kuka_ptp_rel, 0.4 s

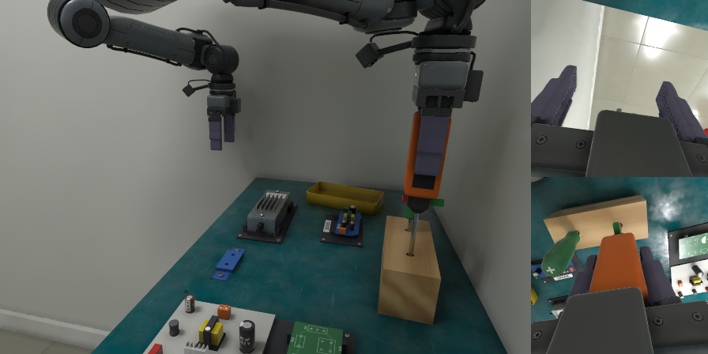R joints -32 8 -4 128 40 -97 18, 237 -294 209, 0 0 -100, -76 -65 0, 46. L joints -29 7 16 112 -71 -76 15, 216 294 127, 0 0 -100, -69 -72 0, 94. Torso joints 672. Base. Camera -185 -580 326, 50 81 -30, 86 -52 2

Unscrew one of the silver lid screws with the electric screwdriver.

R: PTP_REL {A1 2.95, A2 11.96, A3 -10.06, A4 10.30, A5 -5.82, A6 -10.35, A7 20.03}
R: GRIP(36.4)
L: PTP_REL {A1 0.06, A2 -0.05, A3 0.13, A4 -0.01, A5 -0.15, A6 -0.04, A7 0.01}
